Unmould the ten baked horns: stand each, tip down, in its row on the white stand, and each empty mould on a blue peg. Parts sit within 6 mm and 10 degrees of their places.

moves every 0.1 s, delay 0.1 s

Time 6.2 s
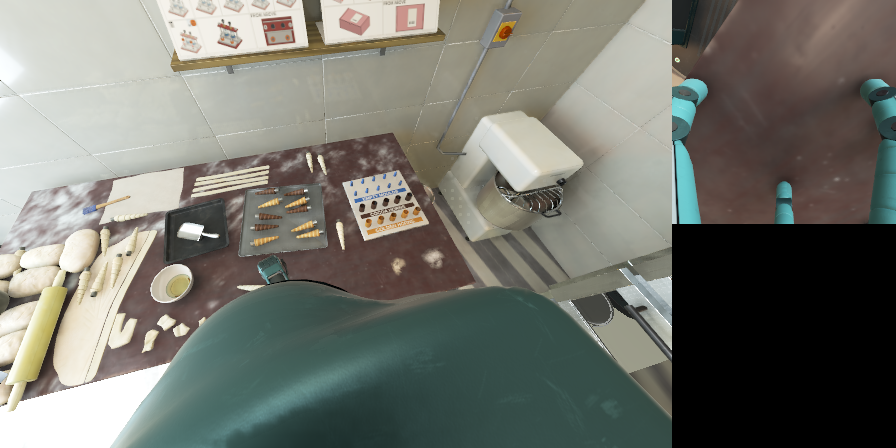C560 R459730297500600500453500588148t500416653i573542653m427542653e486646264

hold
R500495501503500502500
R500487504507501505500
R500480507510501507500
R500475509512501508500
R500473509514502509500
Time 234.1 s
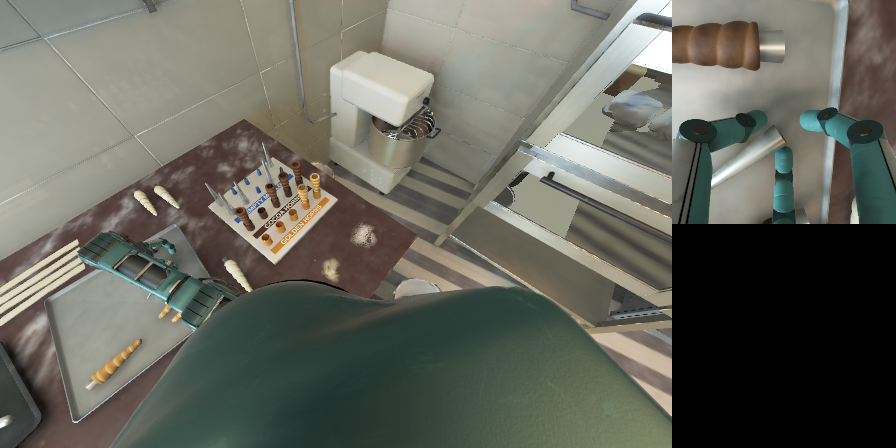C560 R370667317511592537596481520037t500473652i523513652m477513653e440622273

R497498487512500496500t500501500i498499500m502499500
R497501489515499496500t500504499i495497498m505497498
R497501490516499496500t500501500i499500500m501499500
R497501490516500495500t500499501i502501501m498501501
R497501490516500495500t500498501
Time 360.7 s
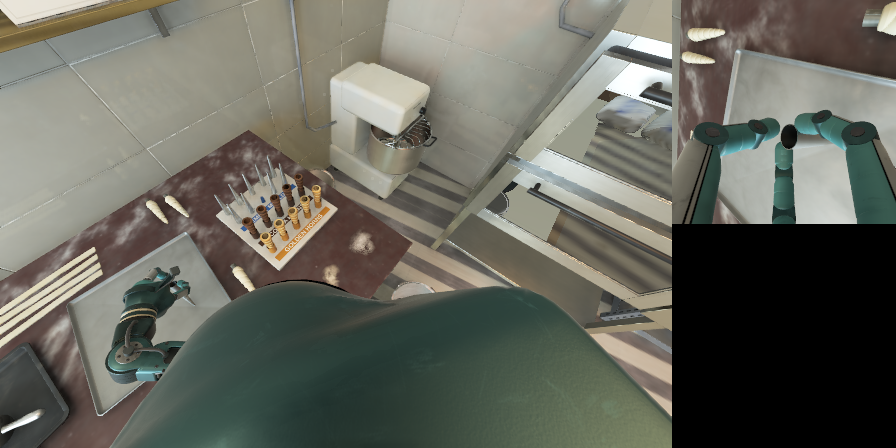C560 R385661299476579557531562428019t500486649i518510651m483510651e469643249

R490519523492500497500
R490522522492500496500
R492525520492500496500
R493526517492500497500
R495525512492500497500
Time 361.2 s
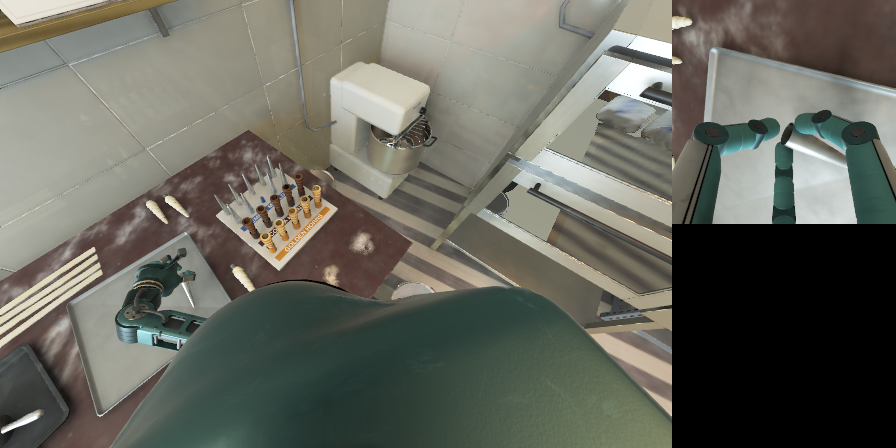C560 R380673310482588544535547419019t500486649i518510651m483510651e461640255

R497522509493500498500
R498518506495500498500
R499514503496500499500
R499507501t500497501i495497498m505497498
Rt500491503i501501500m498501500
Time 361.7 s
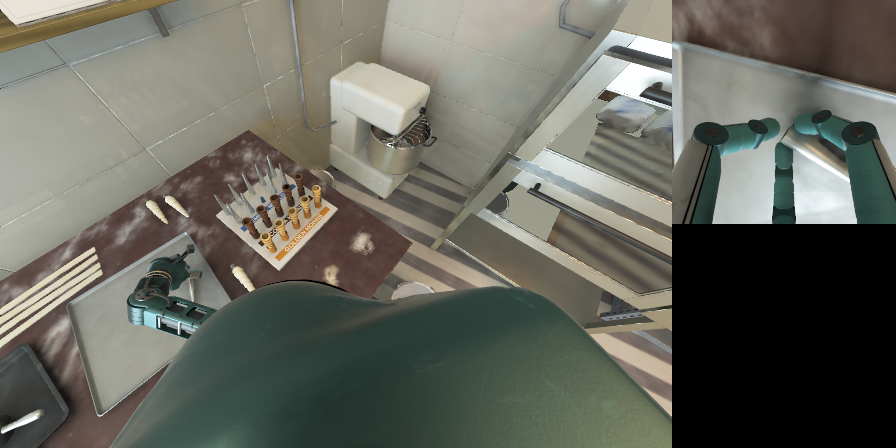C560 R379683313485593534537537415019t500486649i518510651m483510651e457637260

Rt500487503i505503501m494504501
Ri506503501m493504501
hold
Rm498501500
hold
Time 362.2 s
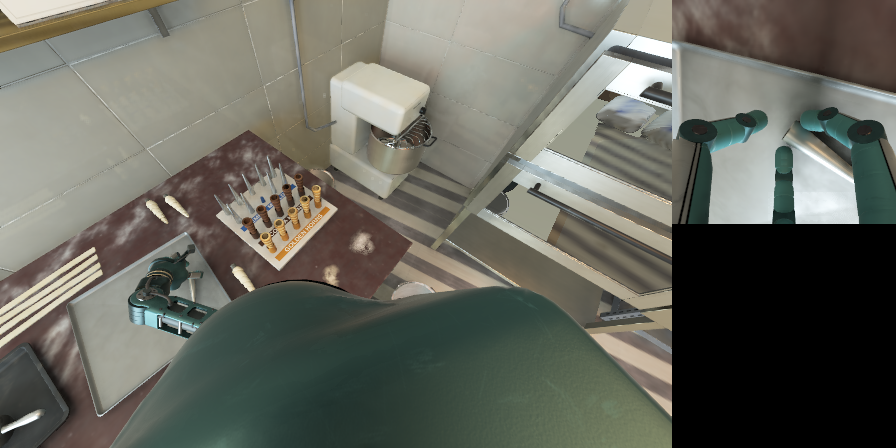C560 R379683313485593534537538415038t500473652i524514652m476514652e457637259

hold
R504498495502500500500i499499500m501499500
R507496489504500501500t500504499i495497498m505497498
R508497488508501503500t500502500i498499500m501499500
R507499489513502504500t500501500i498499500m502499500
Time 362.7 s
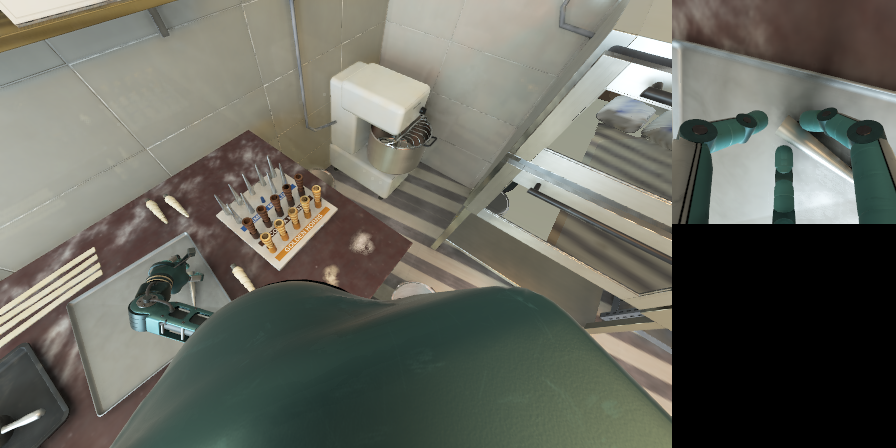C560 R381682310484591538536542417033t500475652i521512652m479512651e460639258

R506500490515502505500t500504499i495497498m505497498
R505501491516502506500t500501500i499500500m501500500
R505501492516502506500t500503499i496498499m503498499
R505501492516502506500t500498501i502501502m497502502
R505501492516502506500i502501501
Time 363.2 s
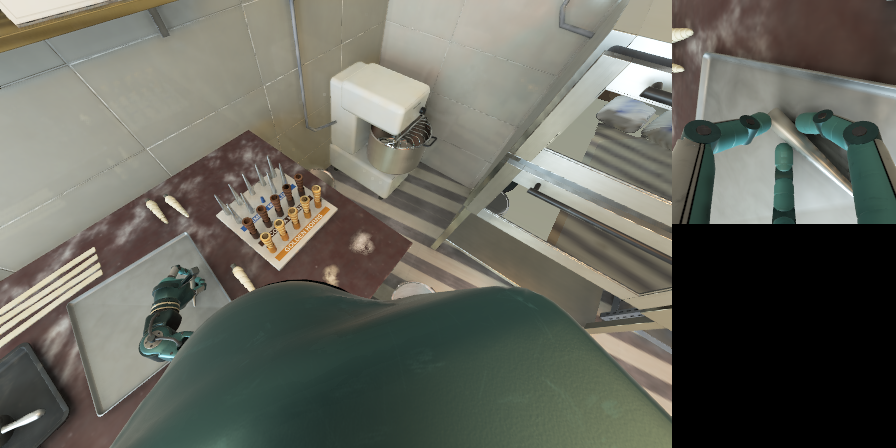C560 R383682306477575563527567431026t500478651i518511651m482511651e466642251

R505502492515502506500
R504502492515501506500
R503502493513501505500
R502504496509501503500
R501505498504500502500t500502500i498499500m503498500
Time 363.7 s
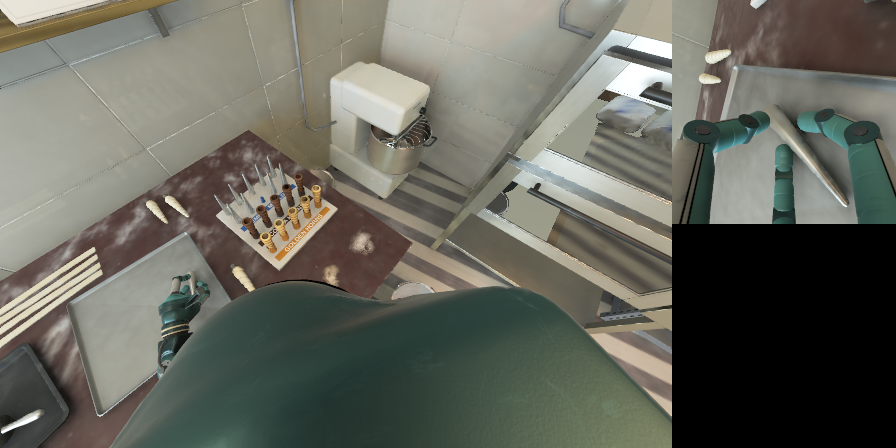C560 R385682302472553580518585450032t500476652i521512652m479512653e466642248

R500504499501500501500t500505500i496498500m505497500
R500503500
R500502501t500505500i496498500m505497500
R500502501t500505500i496498500m504498500
R500502500t500501500i499499500m502499499
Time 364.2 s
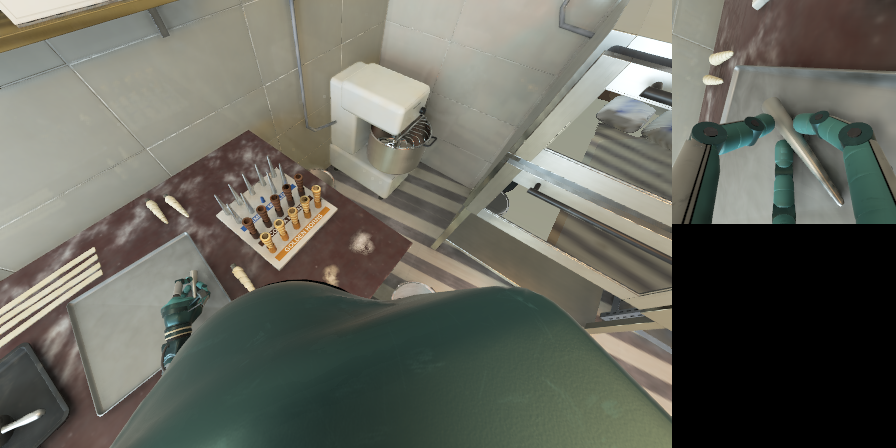C560 R386684302472551581517586452020t500482652i516509652m484509653e465642248

Rt500503498i495497497m505497497
Rt500504497i493496496m508495495
Rt500504498
hold
Rm507496497
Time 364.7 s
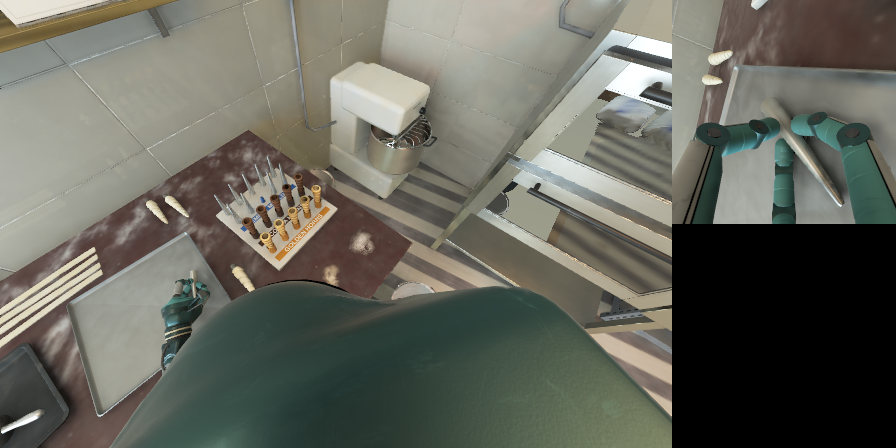C560 R385684302472551581517586452014t500487650i515508651m486508651e464642248

R500499500
R500491500
R500482501499501502500
R500481504497503506500
R500484508495506510500
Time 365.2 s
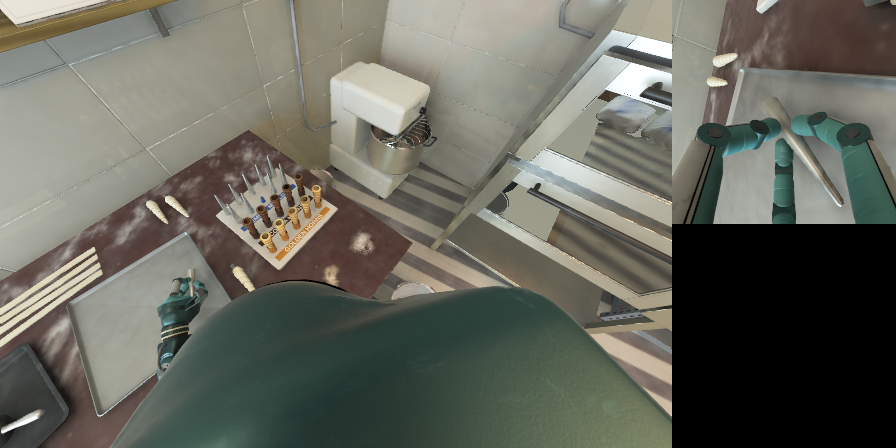C560 R385679302472552581515586451014t500487650i515508651m486508652e466642248

R500489511494508513500
R499491512493508514500
R499492514492508515500
R499492515492508515500
R499493516493509515500
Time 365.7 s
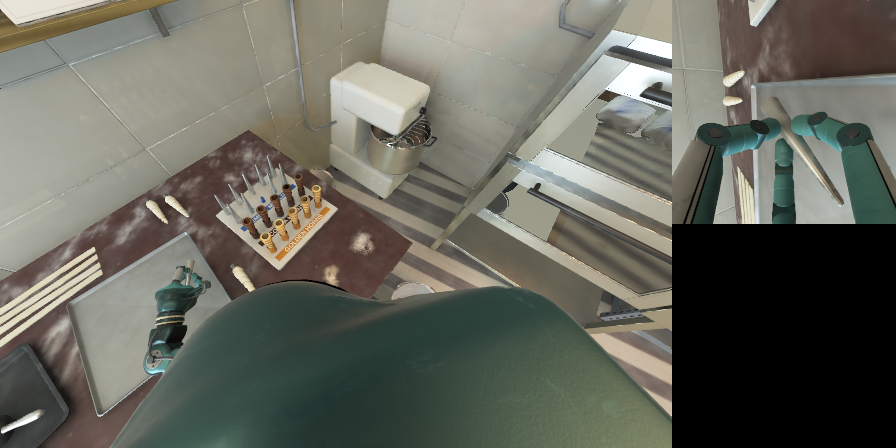C560 R385674309469555578487579440014t500487650i515508651m486508652e465642249

R499493518493509515500
R498493519493509515500
R498492519493508515500
R498493519493508515500
R499493520493509515500
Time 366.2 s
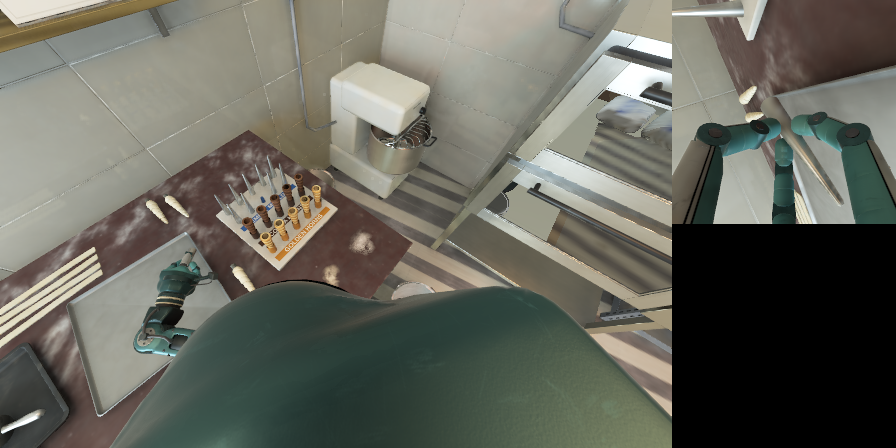C560 R384670318466556576457562435014t500487650i515508651m486508652e461640253

R498492520493509515500
R498492520494509515500
R498492521494509515500
R499493521494509515500
R498491521494509515500
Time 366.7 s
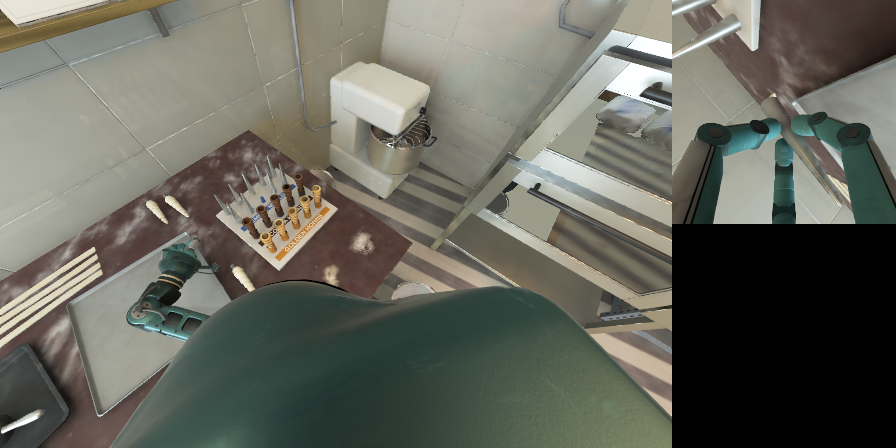C560 R383666329463555575431538438014t500487650i515508651m486508652e457637258

R499491521494509515500
R499491522494509515500
R499491522494509515500
R498490522495510515500
R499491522495510514500
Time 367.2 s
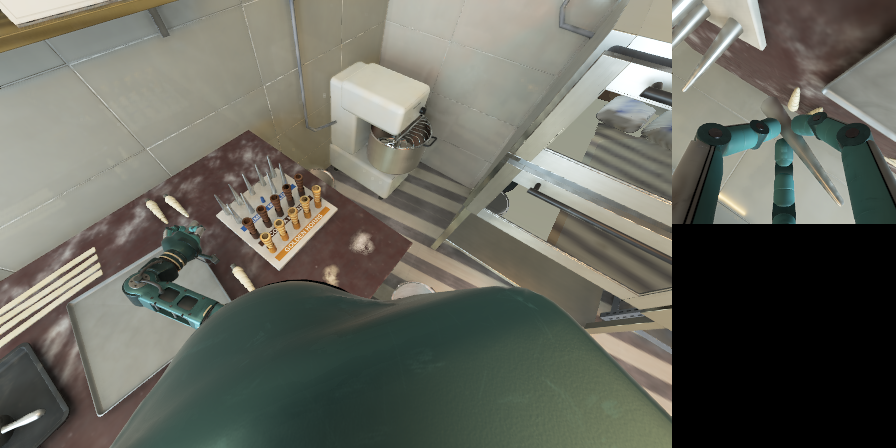C560 R382661341460552576415510449014t500487650i515508651m486508652e452634264

R500490521495510514500
R500489521495510515500
R501489521495510515500
R501489520496510514500
R501493512497506508500
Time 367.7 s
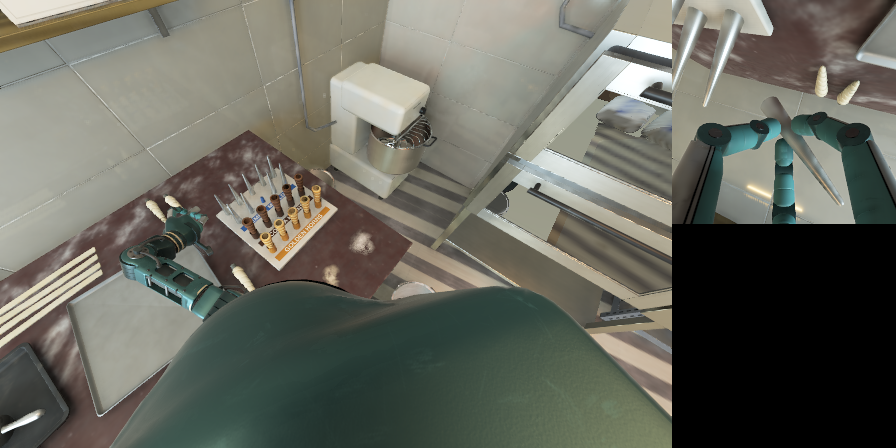C560 R382656353461548579408481466014t500487650i515508651m486508652e448629271

hold
R500500500500500500500
hold
hold
R501495509498505506500
R502489517496510512500
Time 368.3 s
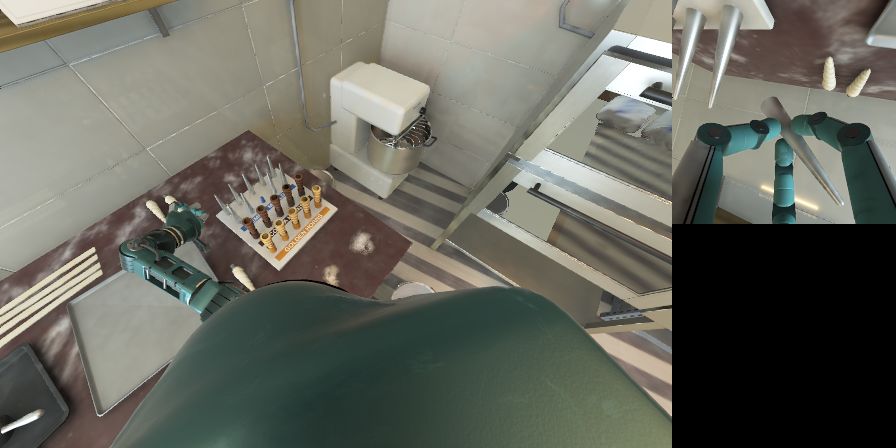C560 R382655355462547579408476470014t500487650i515509651m486508652e447627274

R502487521495512514500
R503488520495511513500
R505487519496512513500
R507487519496513513500
R508487518495513513500
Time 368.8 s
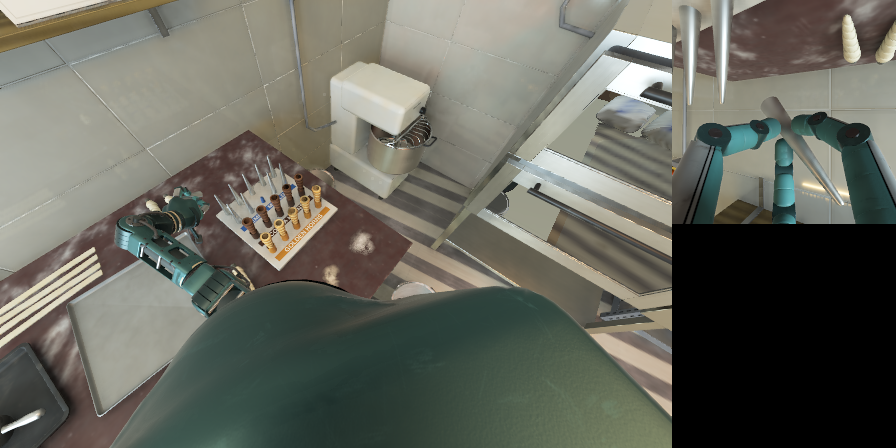C560 R384648365467545583412453491014t500487650i515509651m486508652e443621281

R510488517495513513500
R512490516495513512500
R514490515495514511500
R516491514495514510500
R518491514495514510500
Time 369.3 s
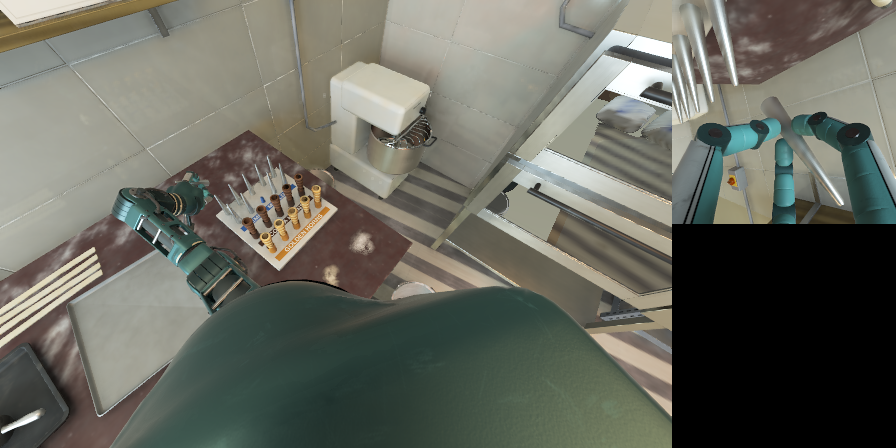C560 R390642374478546586426435516014t500487650i515509651m486508652e442614288

R521492514494515510500
R522493513494515510500
R523495511494515509500
R523497510493514509500
R524501508493515509500
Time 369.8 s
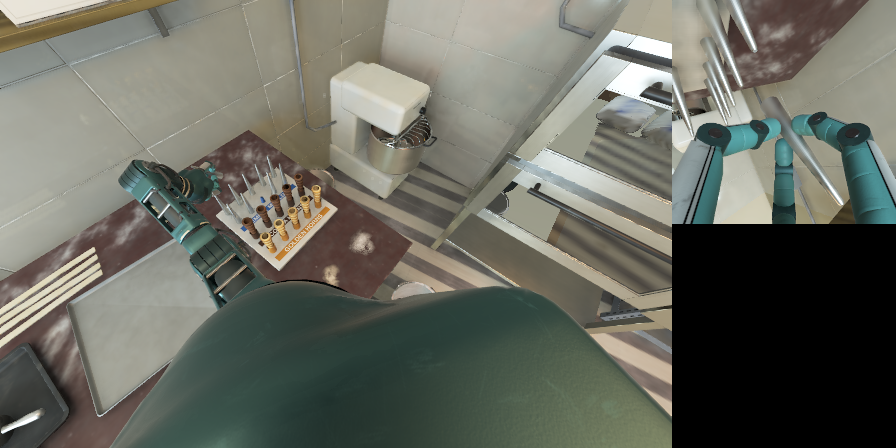C560 R403638381494554584449426544014t500487650i515509651m486508652e445609297

R525505506493515509500
R526509505493515509500
R526513504492515509500
R526516503492515508500
R525518503492514508500
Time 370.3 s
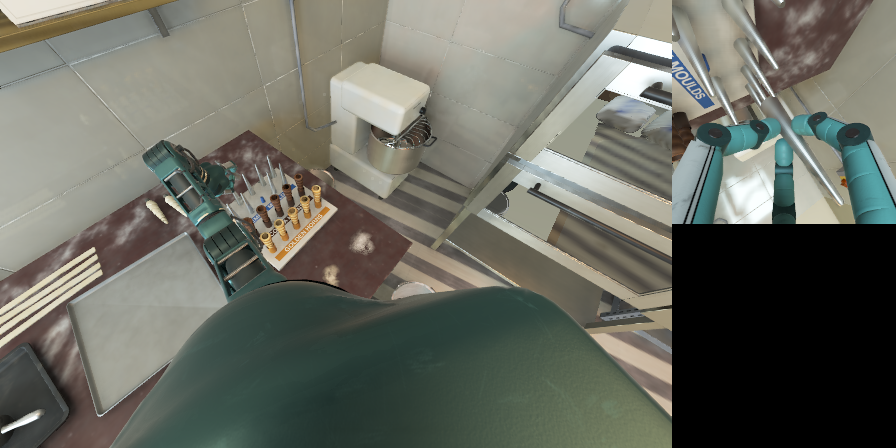C560 R415642384506563577474426563014t500487650i515509651m486508652e449609302

R523520503492514508500
R519521503492514508500
R515521502492515509500
R511520501493515509500
R506518500494513508500
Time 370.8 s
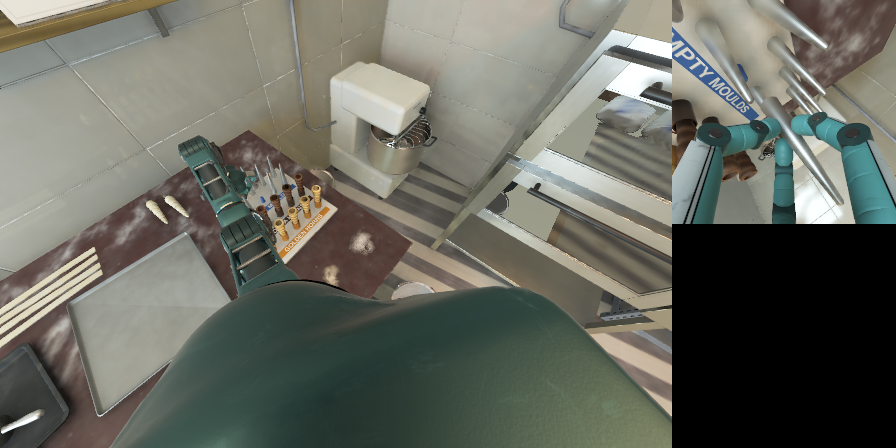C560 R427654385514576564504435576014t500487650i515509651m486508652e456609307

R503515500495511506500
R502509500496506504500
hold
R500500500
hold
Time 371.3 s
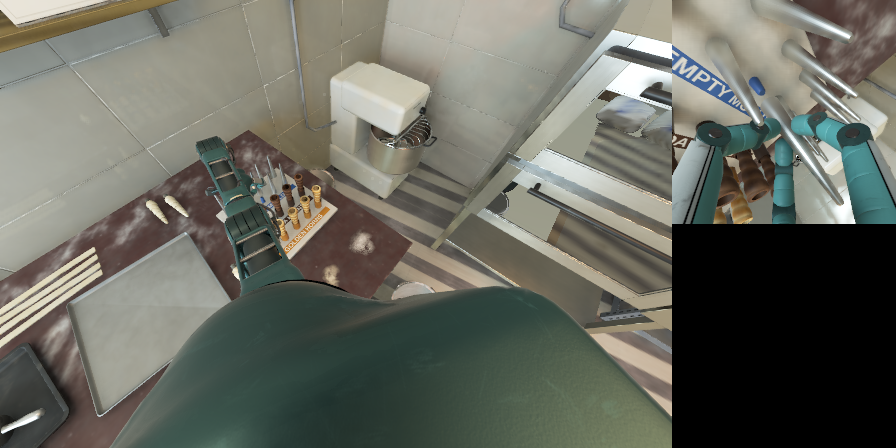C560 R429660385516582555522443579014t500487650i515509651m486508652e458606311

R499500500500501500500
R499501500501502499500
R498503500501503499500
R499510500
R500516500
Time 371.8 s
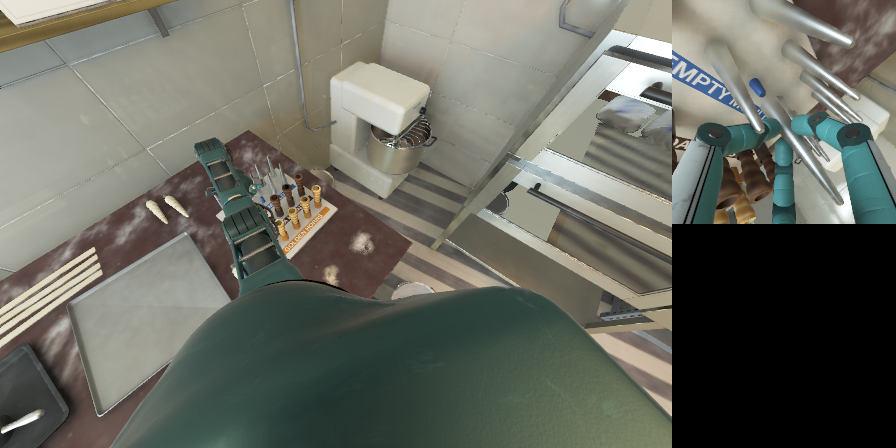C560 R428661385519581555524442578014t500487650i515509651m486508652e457605311

R501522500
R500524500
R500520500
R500514500
R500507500
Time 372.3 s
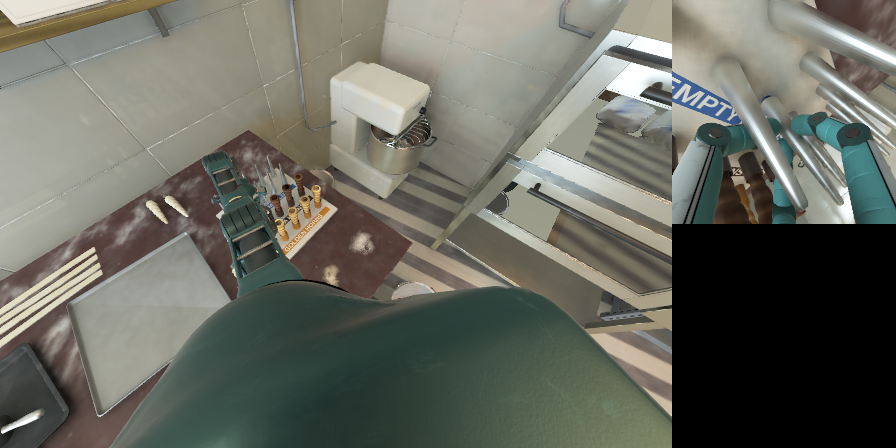C560 R429672384519581555524442578014t500487650i515509651m486508652e457604311

hold
R500500500
hold
hold
hold
Rt500497501i497498498m503498498
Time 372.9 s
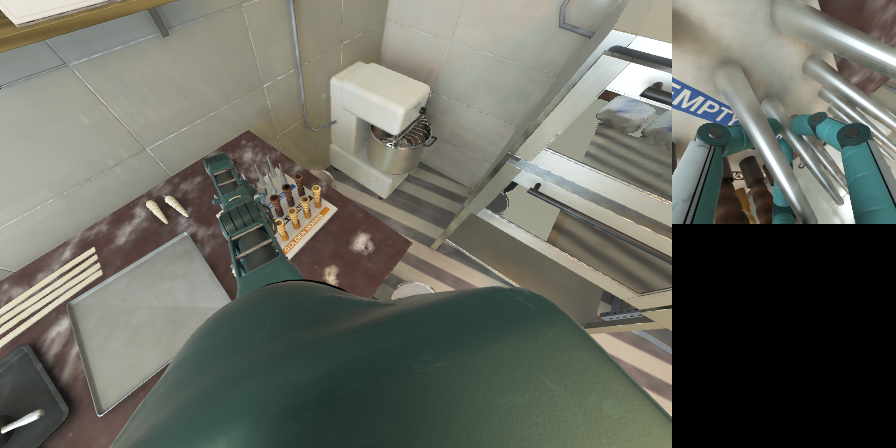C560 R428673385519581555524442578014t500487650i515509651m486508652e456603312

Rt500492502i502501500m497502500
Rt500489503i506503501m493504501
Ri506503501m493504501
hold
Rm498501500
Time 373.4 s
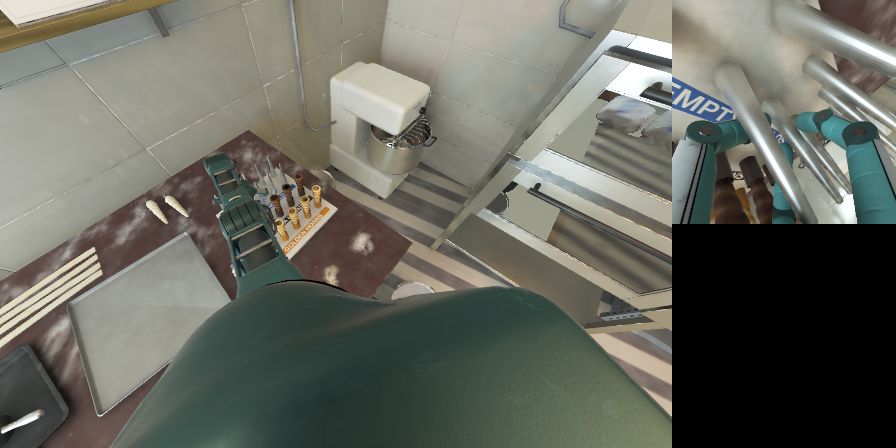C560 R428673385519581555524442578030t500477653i520512652m480512653e456603312

Rt500499500
R500499499
R498495495
R497490489
R498481484
R500474483
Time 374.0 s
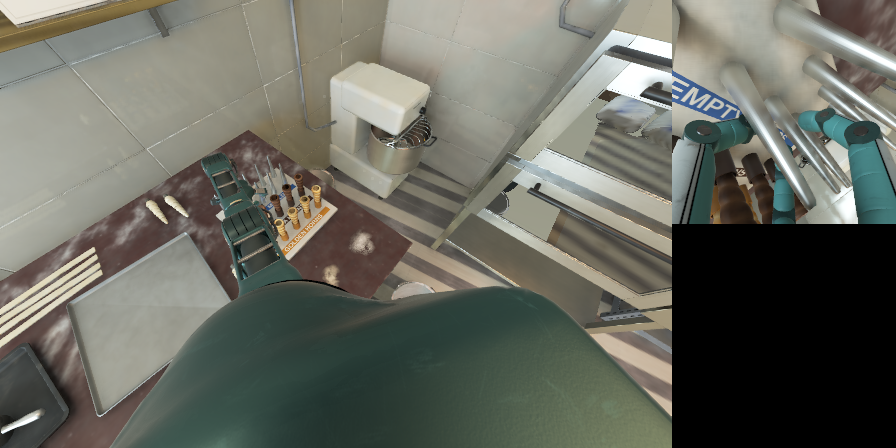C560 R428670381519581555524442578032t500475653i521512653m479512652e458610307

R501468491501501499500
R502464502502501499500
R499460513503502499500
R496460519503502500500
R490462521501500500500
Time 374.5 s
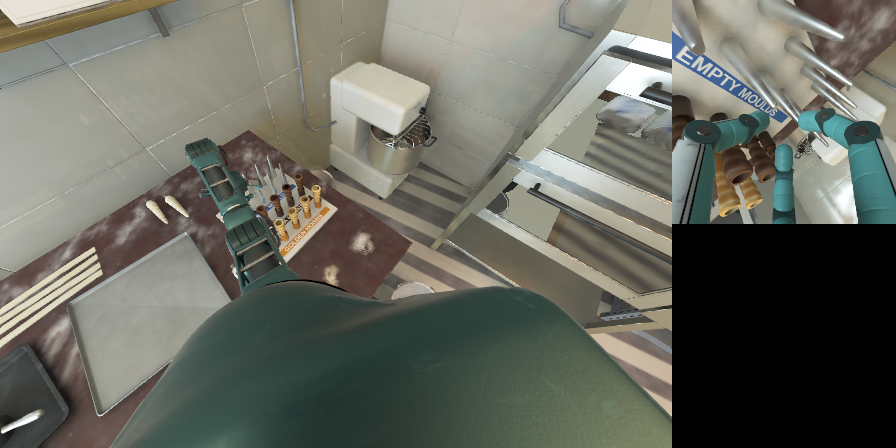C560 R428654380520580557525439576032t500475653i521512653m479512652e457610307

R485467519499499500500
R485474515497499500500
R488482510497499501500
R494490505498499501500
hold
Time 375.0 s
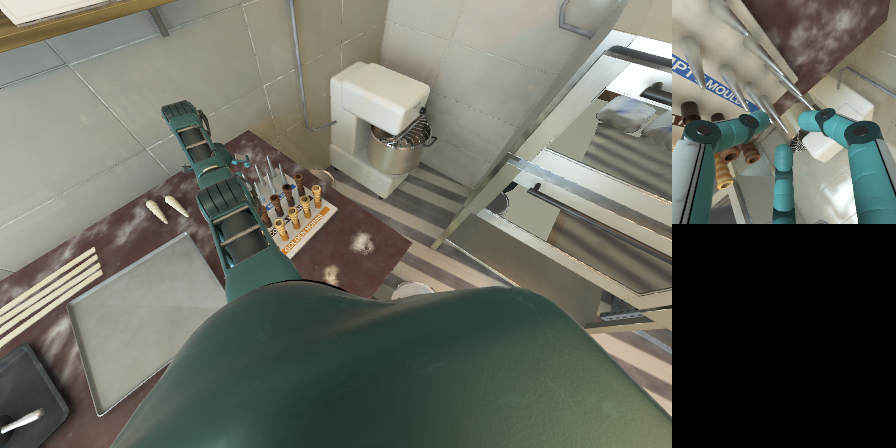C560 R422638389519581556524441577032t500475653i521512653m479512652e451588316

hold
hold
hold
hold
hold
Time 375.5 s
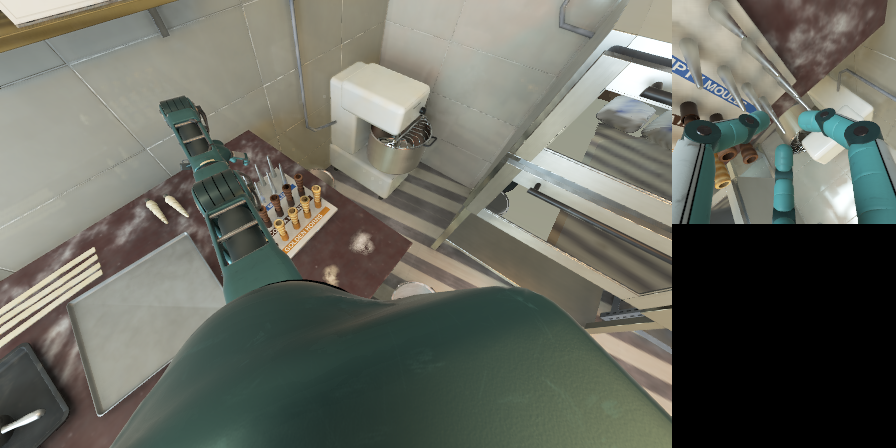C560 R421637389519581555524442578032t500475653i521512653m479512652e451586317

hold
hold
hold
hold
hold
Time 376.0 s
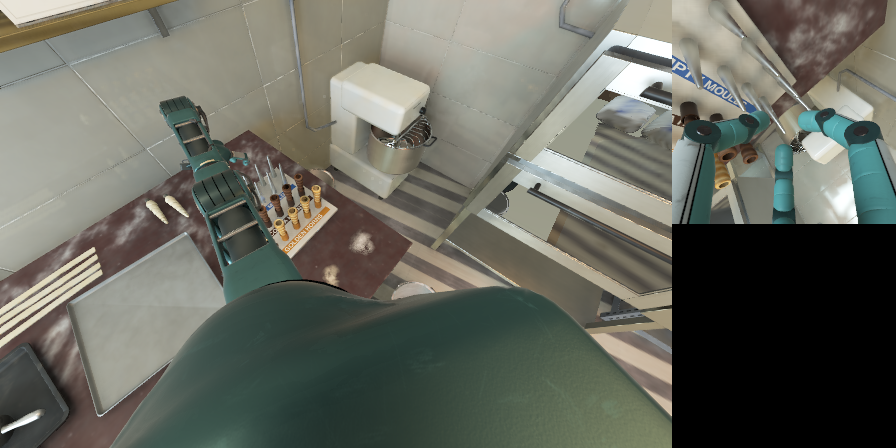C560 R421637389519581555524442578032t500475653i521512653m479512652e451586317

done
